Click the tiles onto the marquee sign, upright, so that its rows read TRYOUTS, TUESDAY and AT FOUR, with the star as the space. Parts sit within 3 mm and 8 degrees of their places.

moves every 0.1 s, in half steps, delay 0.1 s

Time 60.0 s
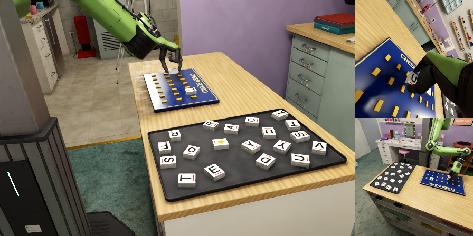C528 R487598543507595469599497515021t515522624i515572625m506545563r490543556e466551478

B500500523
R501500498 B500500514
hold
hold
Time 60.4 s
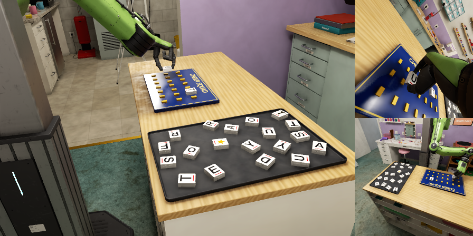C528 R481598549509595470598497521021t515522624i515572625m506545563r490543556e464551485

R500516500501500503500 B500500500
R499532502500500504500
R497534501500500504500
R497524501502500504500
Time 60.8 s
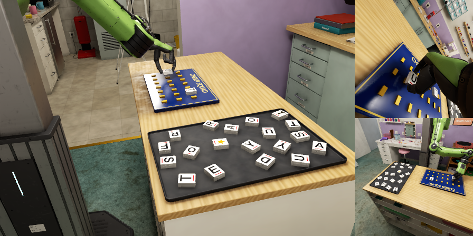C528 R481602549507595469598499521021t515522624i515572625m506545563r490543556e463552485

R500516500
R501512498t501513498i501487498
R500512500502500501500t500504499i500496499
R498510499t500499500i500501500
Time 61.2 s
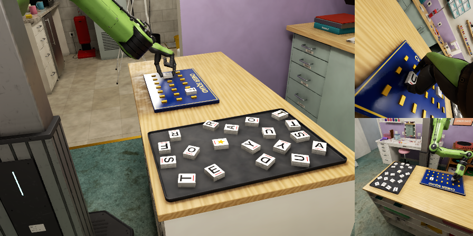C528 R481606550506596471598501521022t515522624i515572625m506545563r490543556e462553484

R498506499t500498500i500502500
Rt500498500i500502500
hold
R499498502
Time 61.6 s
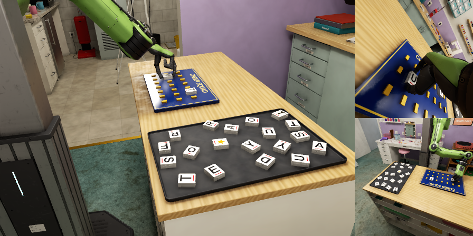C528 R481607549505596471598501521025t515520624i515575625m506545563r490543556e462553484

R499486502t500499500m500499502r500499502
R497474501497500498500t500499500m500499506r500499505
R487476499m500499507r500499505
R476486497499502502500t500499500i500501500m500500506r500499506
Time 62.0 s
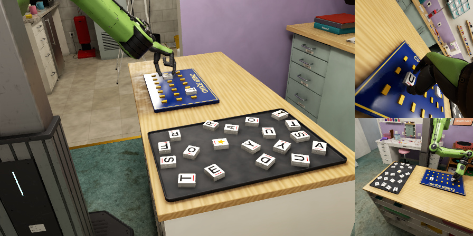C528 R481603550506595470598500521025t515519624i515575625m506544567r490542559e462553484

R468496494500506504500m500500505r500499505
R468502494496506507500m500500504
R479516496496502507500
R490526496497500505500r500500501
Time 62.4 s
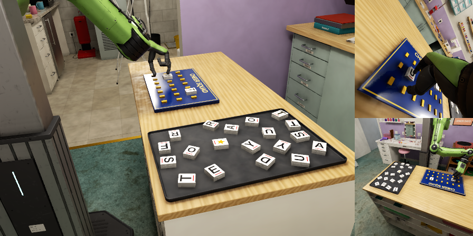C528 R474603548502595468598504518026t515518624i515576625m506543573r490541565e460555485

R495532497497500505500m500500501
R494540494i502499501
R494540494496502507500
R494536494
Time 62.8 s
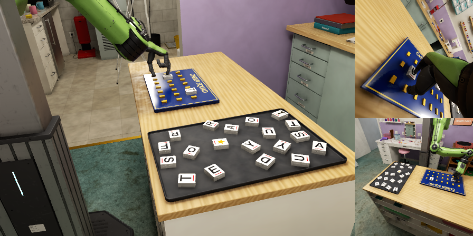C528 R474604548502595469598504518027t515518624i514577624m506543574r490541566e459555486

R498520496498502503500i503498502
R498502499499502502500i503498502
R497480501498502499500
R493462503499500497500
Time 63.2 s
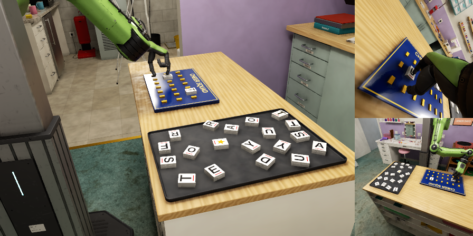C528 R475603548502595468598503518026t515518624i516575626m506543574r490541566e460555485

R493468503499500497500i499500499
Ri499501499
Ri499501499
R499500502i499501500
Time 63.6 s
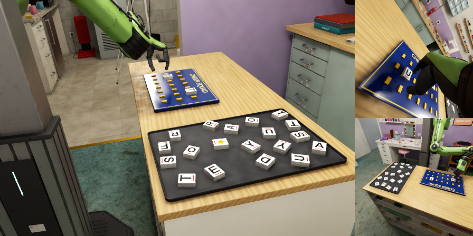C528 R474598548504595468598502517026t515518624i516575625m506543574r490541566e461554486

B500500499
B496500491
B490500475
R500500496 B483501456
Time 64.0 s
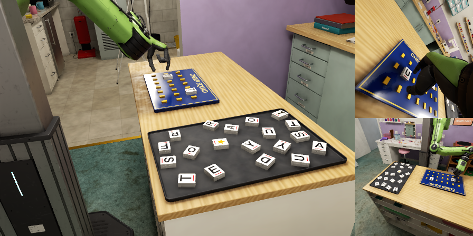C528 R475598546503595468599502516026t515518624i515576625m506543574r490541566e461554485

B478501442
R504500493 B474501436
B474502435
B476501438
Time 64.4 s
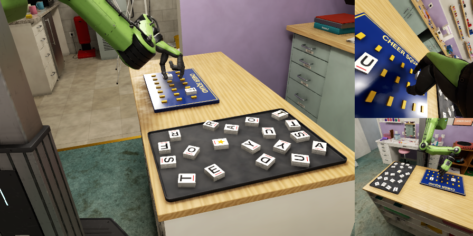C528 R491598516498595468600502499026t515518624i515576625m506543574r490541566e465554461

B480501450
B486501465
R499500504 B493500482
B501500489
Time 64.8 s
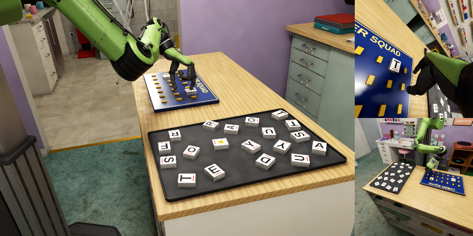C528 R499598490493595469599502485026t515518624i515576625m506543574r490541566e466554436

R499500506 B507500479
B513500460
R502500498 B516500446
B517499441
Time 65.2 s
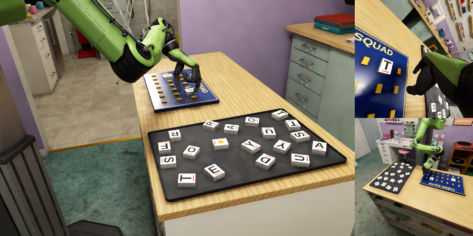C528 R503598485491595469597502477026t515518624i515576625m506543574r490541566e467554433

B515499446
B511500461
B505500482
hold
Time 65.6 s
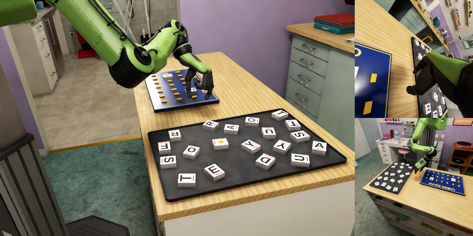C528 R511598470486595471593502464026t515518624i515576625m506543574r490541566e467554424

R498498500
hold
hold
hold
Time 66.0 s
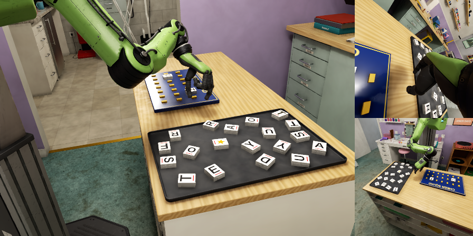C528 R511598470486595471593502464026t515518624i515576625m506543574r490541566e467554424

hold
hold
R538504500504510492500t500502500i500498500
R576506501508522484500t500504500i500495500
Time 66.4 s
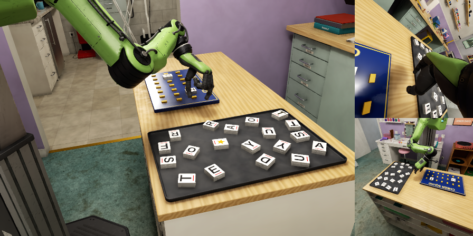C528 R514598471488595472592501461026t515518624i515576625m506543574r490541566e468553425

R592506497510526480500t500501500i500498500
R592502493510526480500t500506499i500494499m500500499
R588500487510526480500t500499500i500501500m500501500
R584498481512526480500m500500501
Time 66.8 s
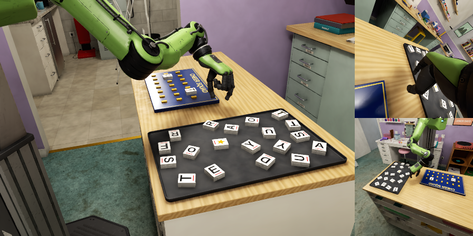C528 R534599470496598481582492444019t515523624i515571625m506543574r490541566e474549430

R580498475512526480500m500500501
R578498469510526480500
R574500464510526482500
R570500460510526482500
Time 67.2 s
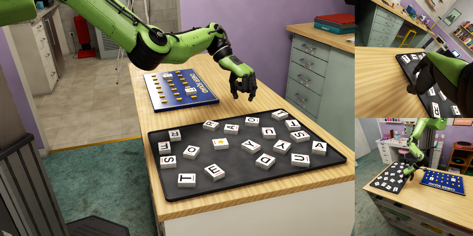C528 R549599465506599488570488430024t515520624i515574625m506543575r490541566e478546432

R566496458510526482500
R562494454512526482500
R560492452512526480500
R552490452510524482500
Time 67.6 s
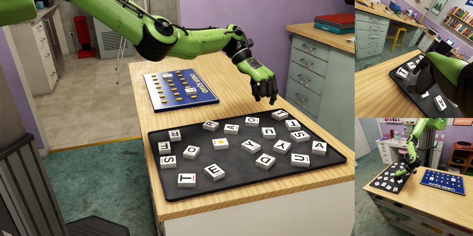C528 R564599456516598494553486416024t515520624i515574625m506543575r490541566e483541436

R530492470506514490500
R510496488502506496500
hold
hold
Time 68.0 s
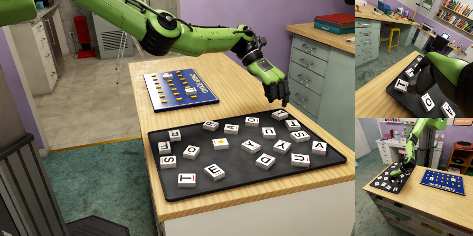C528 R570598451522597497544487411024t515520624i515574625m506543575r490541566e486538437

hold
hold
R498500502
hold
hold
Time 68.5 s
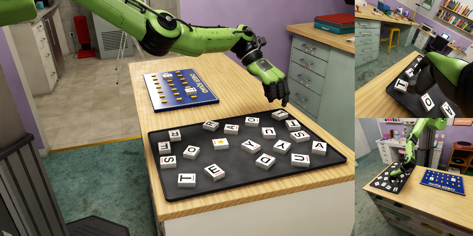C528 R570598451522597496544487411024t515520624i515574625m506543575r490541566e486538437

hold
R512514506506498502500
R522528510512496504500
R522534512512496504500
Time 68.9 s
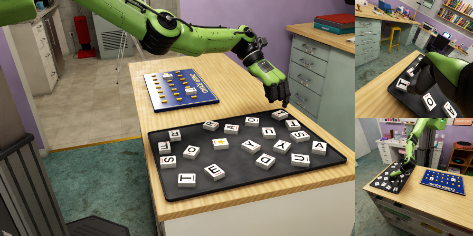C528 R571600452521598499545490411024t515520624i515574625m506543575r490541566e486538438

R516534508512496504500
R508530504508496502500
R502528500506496500500t500504500i500496500
R500524498506498500500t500505500i500495500
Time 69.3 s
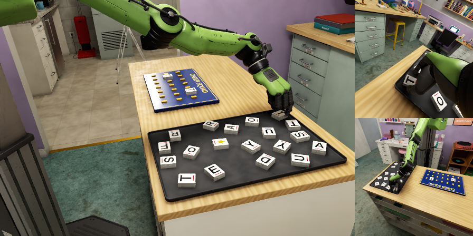C528 R574607454519598507548497412024t515520624i515574625m506543575r490541566e487535446

R500520500504498500500t500505500i500495500
R500510500t500504500i500495500
Rt500504500i500499500
Rt500504499i500494498m500500499
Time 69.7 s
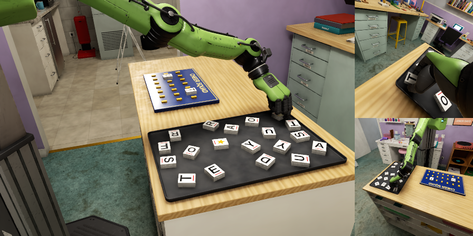C528 R574610454519598510549500413017t515524624i515569626m506543575r490541566e487535448

R500498500t501511498i502488497m500500497r500500497
R500492500t501516496i502482495
R500484502496502500500i502484496m500500497r500500497
R500470502494502500500t501518495i502484495m500500497r500500497
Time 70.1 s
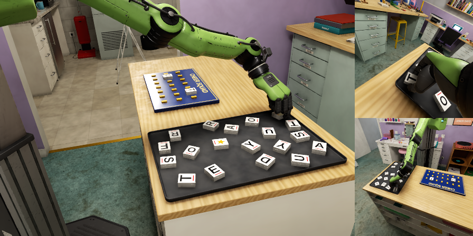C528 R574609454519598509548499412015t515525624i515567625m507544572r490541563e487535447

R498460502494506498500m500500497
R494462510500516498500m500500497r500500497
R486470520506526496500
R480478526508532496500m500500497r500501497
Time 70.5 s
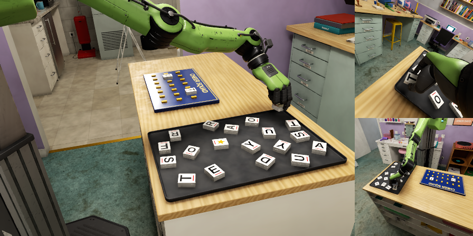C528 R573601456521597506538497408015t515526624i515567625m507544568r490541559e488535446

R474484524508534498500
R466490526506534500500m500500497r500501498
R458496526506534502500
R452500528504534502500m500501498r500501499
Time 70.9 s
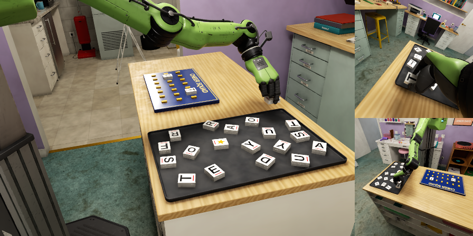C528 R567599460524597506517502401015t515526624i515567625m507544565r490542557e487535449

R450500528502534502500
R446500528500534502500
R442500530498534502500
R438500530496534504500
